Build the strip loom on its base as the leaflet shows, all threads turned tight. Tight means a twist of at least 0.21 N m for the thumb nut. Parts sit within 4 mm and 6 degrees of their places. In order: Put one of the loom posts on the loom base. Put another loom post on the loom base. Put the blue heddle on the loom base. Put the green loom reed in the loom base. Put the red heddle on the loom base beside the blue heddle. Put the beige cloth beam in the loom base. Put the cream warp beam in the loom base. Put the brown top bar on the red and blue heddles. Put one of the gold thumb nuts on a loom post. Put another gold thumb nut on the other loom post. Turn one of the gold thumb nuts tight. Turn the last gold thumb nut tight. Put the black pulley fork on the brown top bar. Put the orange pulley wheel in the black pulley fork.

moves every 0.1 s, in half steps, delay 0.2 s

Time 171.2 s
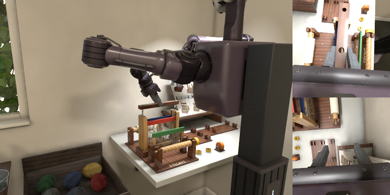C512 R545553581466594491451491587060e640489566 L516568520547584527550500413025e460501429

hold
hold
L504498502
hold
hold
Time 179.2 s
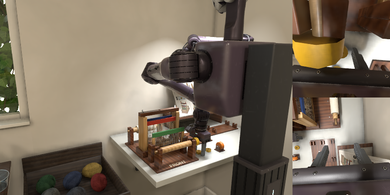C512 R545553582466594490451491587060e640489566 L570634515500600501450499587050e507526510

L499500497
L502500496500500500462
hold
hold
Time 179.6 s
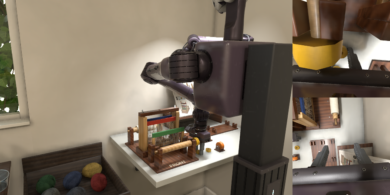C512 R545553582466594490451491587060e640489566 L570634515500600501450499587029e507526510

L499496497
L499476497
L498452499500498500500e493468501
L496426498500490500500e487456499
L495408496500480500500e478448495
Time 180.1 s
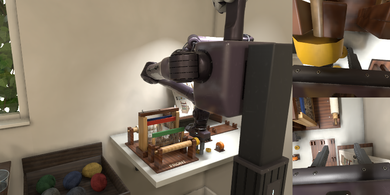C512 R545553582466594490451491587060e640489566 L570629515500600501450500586029e506522510

L491400496500474500500
L486396496500470500500e475432487
L480396496497468501500e479402482
L474398495497466501500e475400472
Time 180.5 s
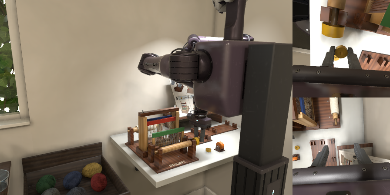C512 R545553582466594490451491587060e640489566 L568610515501600501437499577029e500509508

L470404494500464500500e469410460
L464408493500464500500e465418450
L457412492498464499500e457438444
L453418493498464499500e455444437
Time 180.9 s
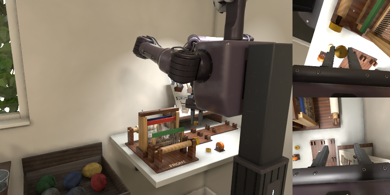C512 R545553582466594490451491587060e640489566 L561585514500600501416500555029e494488500

L447426492500464500500e459444430
L443430491500464500500e457460427
L439434491500464500500e458464421
L431440492498464499500e465466415
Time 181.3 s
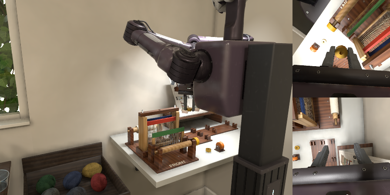C512 R545553582466594490451491587060e640489566 L549568513500600501404500529029e484477484

L425448492497464501500e469468410
L419456491499464502500e473478412
L415464489500464500500e476484414
L409474489500464500500e481490418
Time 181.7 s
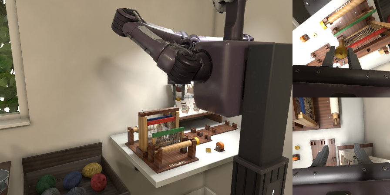C512 R545553582466594490451491587060e640489566 L533556511500600500400501501029e476470464

L402486490499464502500e487494425
L400498489499464502500e484508436
L402518490499466502500e476526455
L408536491501468503500e474536469
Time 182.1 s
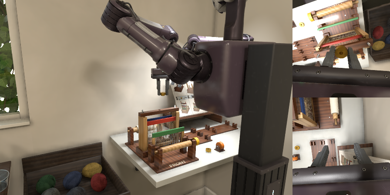C512 R545553581466594490451491587060e640489566 L514553509501600500403501477029e472470446

L431554492501474503500e476538485
L456562496499480502500e481532503
L479548498499488502500e490520509
L494526499
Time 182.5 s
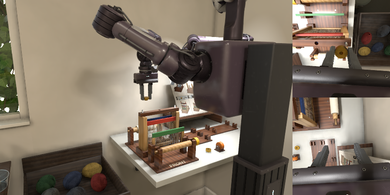C512 R545553581466594491451491587060e640489566 L496562508501600500410501456029e467478441

L501516498502498501500
L503512497e492514508
Le494510508
hold
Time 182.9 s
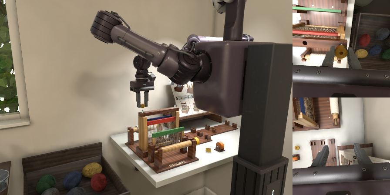C512 R545553581466594491451491587060e640489566 L495569508501600500412501452029e465481441

hold
hold
hold
hold
L503498499
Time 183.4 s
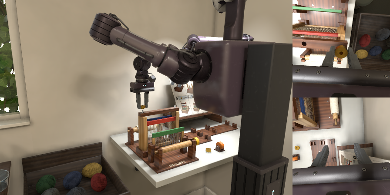C512 R545553581466594491451491587060e640489566 L495569508501600500412501452029e465481442

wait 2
L503504499499500502500
L504508500
L503508499
L501506498
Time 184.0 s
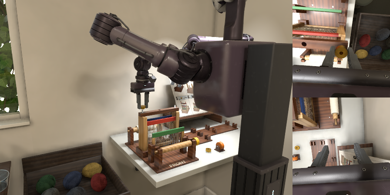C512 R545553581466594491451491587060e640489566 L495570508500600500412500452029e465481443

L501506498
L503506499
hold
hold
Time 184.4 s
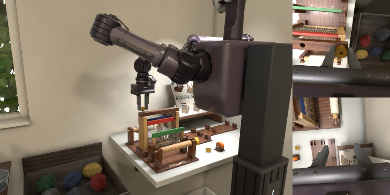C512 R545553581466594491451491587060e640489566 L495572508500600500412500452029e465482443

hold
L501504498
L501508498
hold
hold
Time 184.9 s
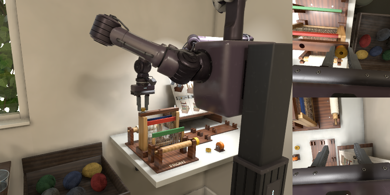C512 R545553581466594491451491587060e640489566 L495573508500600500412500452029e465482444

L503502499500500500513
hold
hold
hold
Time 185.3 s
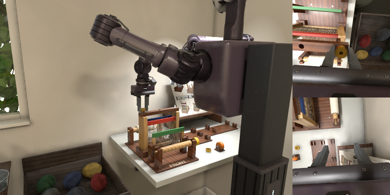C512 R545553581466594491451491587060e640489566 L495573508500600500412500452029e465482444

hold
hold
L502492496
L502472496
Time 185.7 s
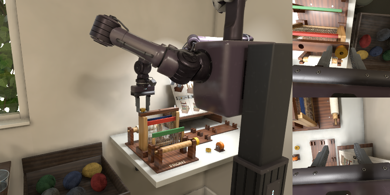C512 R545553582466594490451491587060e640489566 L495574508500600500412500452042e465482444

L503452503500498500500
L505456524504494491500
L503470547511490481500
L496484564515488476500e494512499
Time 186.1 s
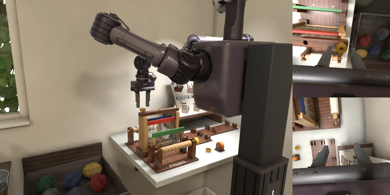C512 R545553581466594491451491587060e640489566 L495566510503600501413503450042e465481442

L491490572517484475500
L482498573519480476500e484538502
L470506570521478476500e481548498
L455520563521474481500e479558493
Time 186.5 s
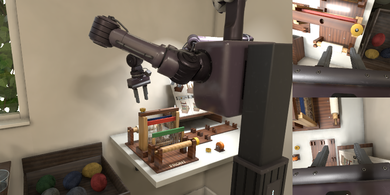C512 R545553582466594491451491587060e640489566 L493564526521597515423526442042e463486442

L441534555522472485500
L429548543520474489500
L421558531518474493500
L418566519517476496500
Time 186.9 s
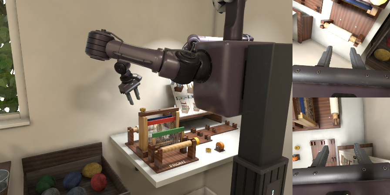C512 R545553581466594491451491587060e640489566 L480571539528590535440544434042e460497440

L418570508515478500500
L419572500512478503500
L420572494511480505500
L420570487510482507500
